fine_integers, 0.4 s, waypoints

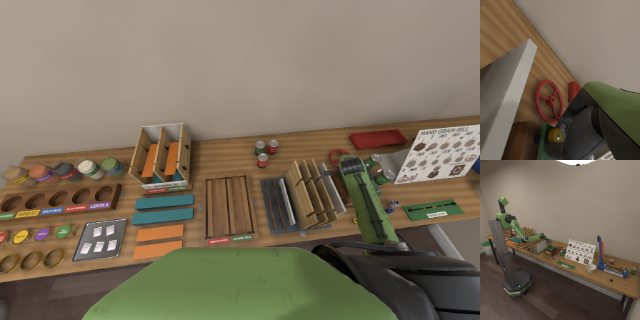R 474 -501 129, -13 -46 -88, 96 -27 0, 9, tips 17 29 124, 16 61 125, 6 45 63, -10 43 56. Base. Head 0 58. Camera 119 0 803, 53 0 -85, 0 -100 0
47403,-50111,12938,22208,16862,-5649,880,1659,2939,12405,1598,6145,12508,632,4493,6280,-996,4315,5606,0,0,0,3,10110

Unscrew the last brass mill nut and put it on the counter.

47360,-49997,12923,21020,17560,-5839,0,1891,6085,11133,2124,3106,11059,625,4448,6305,-994,4281,5600,-1,0,-2,4,10106
